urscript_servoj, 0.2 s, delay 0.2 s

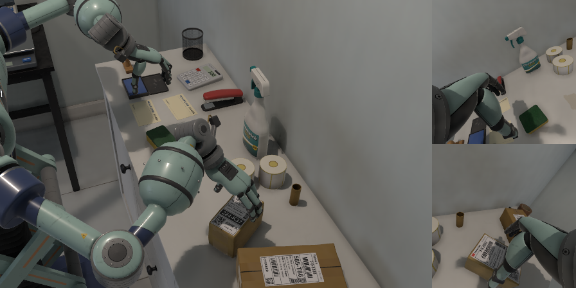R joints 63 51 -58 107 38 -105 97, 589 -330 129, 10 7 -99, 56 -83 0, 96, tips 15 -12 123, 21 106 124, 4 106 125, -13 107 122. L joints 93 31 -79 122 60 -104 93, 495 74 220, 0 0 -100, -99 -17 0, 84, tips 15 3 124, 21 -96 125, 4 -96 126, -12 -97 121. Torso joints 355. Camera 245 -1014 1012, 28 68 -68, 93 -37 2
servoj([1.1065, 0.8847, -1.0052, 1.8591, 0.6561, -1.8297, 1.7017]) # right
rq_move(0) # right
set_thumb([0.015, -0.012, 0.123]) # right
set_index([0.021, 0.106, 0.124]) # right
set_middle([0.004, 0.106, 0.125]) # right
set_ring([-0.013, 0.107, 0.122]) # right
servoj([1.6215, 0.5475, -1.3826, 2.1223, 1.0530, -1.8108, 1.6215]) # left
rq_move(32) # left
set_thumb([0.015, 0.003, 0.124]) # left
set_index([0.021, -0.096, 0.125]) # left
set_middle([0.004, -0.096, 0.126]) # left
set_ring([-0.012, -0.097, 0.121]) # left
set_torso([0.355])

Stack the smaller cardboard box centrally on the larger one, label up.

servoj([1.0450, 0.8855, -1.0513, 1.8302, 0.6032, -1.7397, 1.7380]) # right
servoj([1.6227, 0.5477, -1.3814, 2.1211, 1.0550, -1.8111, 1.6200]) # left
rq_move(31) # left
set_ring([-0.012, -0.098, 0.122]) # left
set_torso([0.354])
